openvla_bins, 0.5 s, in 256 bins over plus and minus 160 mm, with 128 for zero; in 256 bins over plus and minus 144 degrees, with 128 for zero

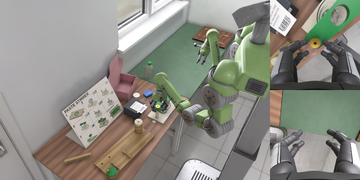R 499 -241 1782, -7 48 87, 28 -83 48, 66, tips 19 -41 147, 18 41 147, -18 41 147, -18 -41 146. L 158 123 1584, 0 75 66, 99 -9 10, 38, tips 18 27 147, 18 -27 146, -18 -26 147, -18 26 146. Base. Camera 1275, 0 -75 -67

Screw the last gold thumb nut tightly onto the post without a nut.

128 128 128 128 128 128 134 128 128 128 128 128 128 128 128 128 128 128 128 135 126 130 128 109 110 78 128 128 128 128 128 128 128 128 128 128 128 128 128 128 128
